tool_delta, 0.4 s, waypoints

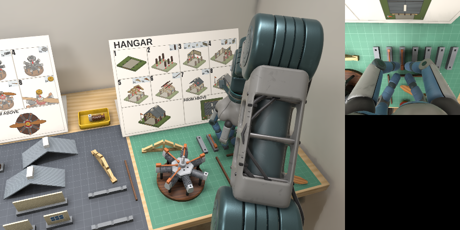R 202 642 596, -1 100 0, 88 0 -47, 24, tips 0 -21 158, 21 0 158, 0 21 158, -21 0 158. Base. Camera 688, 3 68 73, 100 -5 0

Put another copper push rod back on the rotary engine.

R500500514500500499501t500499500i500500500m500500500r500500500
